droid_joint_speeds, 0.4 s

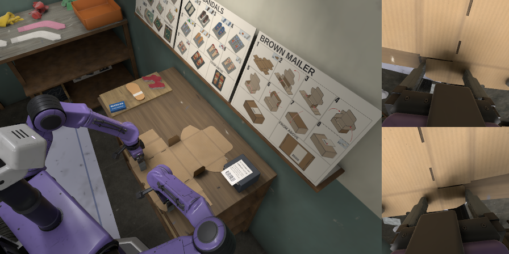R joints 121 37 55 127 -57 -73 115, 377 -100 836, 1 4 -100, -27 -96 -4, 94. L joints 150 -9 14 114 15 -41 8, 441 125 836, -2 -4 -100, -27 -96 4, 94. Torso joints 655. Base. Camera 110 -479 1884, 48 40 -78, 63 -78 -1

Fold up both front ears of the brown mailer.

[0.06, 0.21, 0.05, 0.09, -0.01, 0.09, -0.11, 0.00, 0.04, 0.24, 0.01, 0.00, 0.05, -0.14, -0.08, 0.00, 0.000, 0.000, 0.000, 0.000]
